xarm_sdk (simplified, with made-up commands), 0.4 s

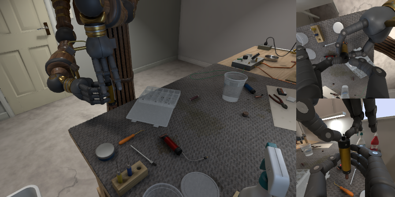R 715 88 249, 39 92 0, 92 -39 0, 22, tips 0 -21 144, 23 19 146, 0 19 146, -23 18 146. L 714 87 297, 0 1 -100, -94 -35 0, 13, tips 0 16 130, 23 -100 131, 0 -15 131, -23 -102 129. Camera 1251 217 543, -85 2 -53, 5 100 -4
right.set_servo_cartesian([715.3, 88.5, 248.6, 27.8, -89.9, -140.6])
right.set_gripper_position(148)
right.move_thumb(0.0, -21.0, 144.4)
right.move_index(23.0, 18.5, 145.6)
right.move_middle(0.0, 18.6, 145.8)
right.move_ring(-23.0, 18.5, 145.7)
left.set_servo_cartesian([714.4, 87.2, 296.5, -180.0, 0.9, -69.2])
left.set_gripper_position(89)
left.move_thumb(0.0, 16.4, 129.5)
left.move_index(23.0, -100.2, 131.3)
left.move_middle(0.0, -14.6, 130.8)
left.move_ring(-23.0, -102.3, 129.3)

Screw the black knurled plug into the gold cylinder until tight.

right.set_servo_cartesian([715.1, 88.6, 249.0, 31.6, -89.9, -144.3])
right.set_gripper_position(46)
right.move_thumb(0.0, 10.6, 128.5)
right.move_index(23.0, 2.1, 139.4)
right.move_middle(0.0, 3.2, 140.5)
right.move_ring(-23.0, 2.1, 139.5)
left.set_servo_cartesian([713.8, 87.4, 297.0, -179.8, 0.5, -64.0])
left.set_gripper_position(93)
left.move_thumb(0.0, 17.1, 129.6)
left.move_index(23.0, -103.1, 128.6)
left.move_middle(0.0, -14.7, 130.8)
left.move_ring(-23.0, -103.0, 129.2)
